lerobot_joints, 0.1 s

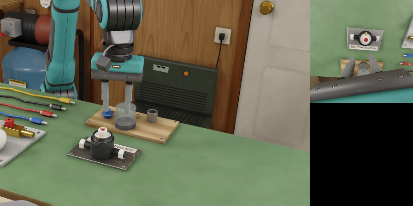R joints 4 21 71 0 87 -155, 870 -52 112, 0 -1 -100, -47 -88 0, 39. Camera 1758 -391 566, -81 40 -42, 42 91 6
{"j1.pos": 3.6, "j2.pos": 21.1, "j3.pos": 71.3, "j4.pos": -0.3, "j5.pos": 87.1, "j6.pos": -155.4, "grip.pos": 35}

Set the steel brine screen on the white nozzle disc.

{"j1.pos": -0.9, "j2.pos": 16.7, "j3.pos": 77.8, "j4.pos": -0.3, "j5.pos": 85.2, "j6.pos": -151.0, "grip.pos": 35}
